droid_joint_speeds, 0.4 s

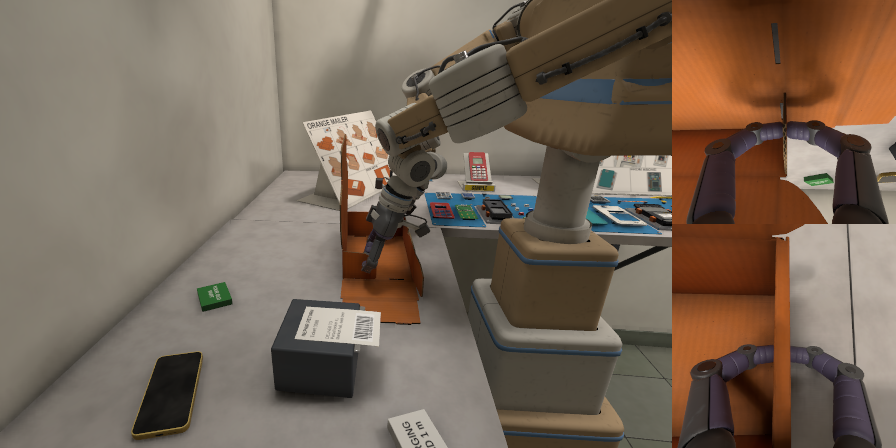R joints 61 12 -114 90 -43 -64 -116, 404 -122 6, 60 -2 -80, -1 -100 2, 4, tips 0 -13 129, 0 7 130. L joints 66 11 -99 82 -61 -40 64, 420 106 32, 35 -3 -94, 0 100 -3, 0, tips 0 9 129, 0 -6 130. Torso joints 594. Base. Camera 414 800 412, 9 -92 -38, -100 -9 -1

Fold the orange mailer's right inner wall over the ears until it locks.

[0.01, -0.03, -0.11, -0.04, 0.16, 0.01, -0.04, 1.00, 0.000, 0.000, 0.000, 0.000, 0.000, 0.000, 0.00, 0.00, 0.00, -0.01, 0.00, 0.01, -0.01, 1.00, 0.000, 0.000, 0.000, 0.000, 0.000, 0.000, -0.001, 0.000, 0.000, 0.000]
